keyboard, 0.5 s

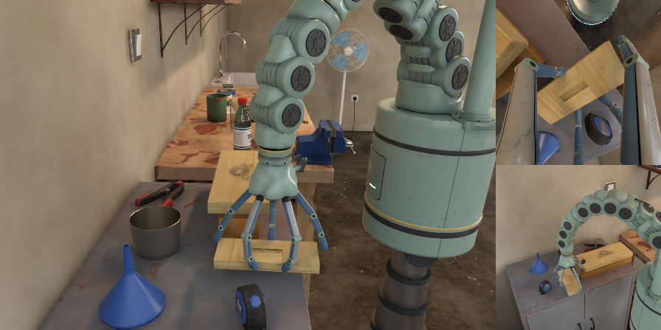R 51 454 682, 0 100 0, -8 0 -100, 82, tips 0 -49 191, 106 -34 188, 28 38 191, -27 38 191, -112 -36 185. Camera 502, 1 36 93, 100 -1 0

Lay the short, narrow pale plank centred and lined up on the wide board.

> a5 r76 w12 e18 x15 index -2 0 1
